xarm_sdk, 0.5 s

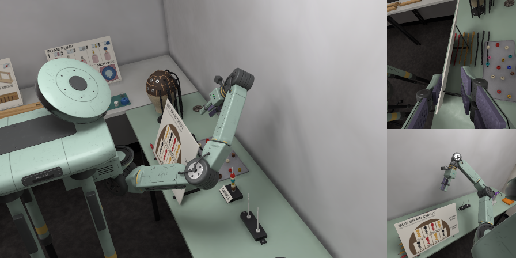R 621 55 1177, -35 57 -74, 93 15 -33, 29. Base. Camera 118 -1300 2096, 25 78 -57, 93 -36 -9
arm.set_servo_cartesian([621.1, 54.5, 1177.2, -156.1, -35.9, 84.3])
arm.set_gripper_position(207)
base.move(0.0, 0.0, 0.0)

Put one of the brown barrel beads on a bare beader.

arm.set_servo_cartesian([651.5, 78.6, 1074.5, -169.6, -17.2, 88.6])
